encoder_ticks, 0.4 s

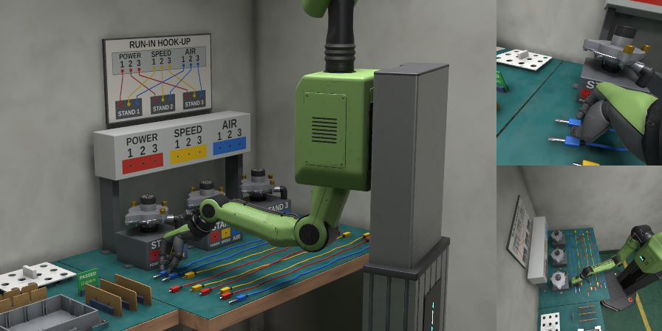R joints 10 -4 90 -58 29, 576 -98 18, 15 36 -92, 93 -38 0, 8, tips 15 31 124, 15 63 126, 6 44 75, -10 40 66. Torso joints 714. Base. Camera -566 1564 733, 46 -86 -21, -88 -47 -1
2167,1999,3072,1389,2380,8,15,31,124,15,63,126,6,44,75,-10,40,66,714,0,0,2048

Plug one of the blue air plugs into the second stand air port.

2168,2002,3075,1381,2369,7,15,31,124,15,62,126,6,44,75,-10,40,66,714,0,0,2048
